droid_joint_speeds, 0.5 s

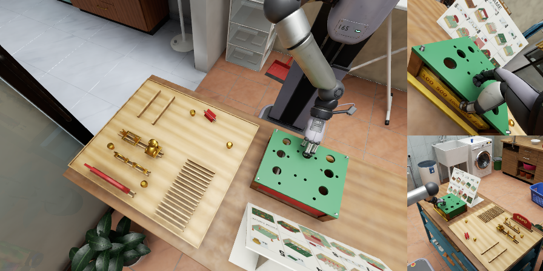R joints 104 15 48 110 38 57 -57, 482 43 91, 8 9 -99, 100 4 8, 49, tips 13 9 105, 20 70 105, 5 70 105, -9 34 55. Torso joints 826. Base. Camera 922 -123 748, -42 -25 -88, -47 88 -3

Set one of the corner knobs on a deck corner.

[0.25, 0.09, 0.07, 0.14, 0.29, 0.02, -0.14, 0.40, 0.000, 0.000, 0.000, 0.000, 0.000, 0.000, 0.000, 0.000, 0.000, 0.000, 0.000, 0.000, -0.001, 0.000, 0.000, 0.000]
